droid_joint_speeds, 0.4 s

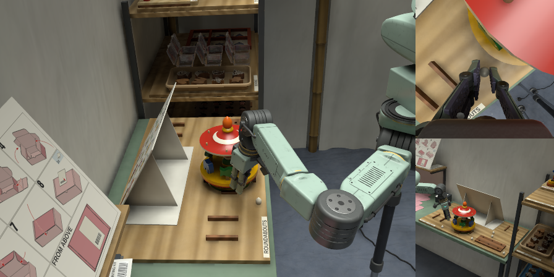R joints -39 91 81 128 91 83 152, 595 -215 84, 13 -23 -96, -88 -48 0, 16. Torso joints 609. Base. Camera 933 808 916, -20 -83 -53, -96 27 -6

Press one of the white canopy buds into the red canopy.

[-0.02, 0.24, -0.57, 0.04, -0.55, 0.29, -0.10, 0.92, -0.005, 0.000, 0.000, 0.000]
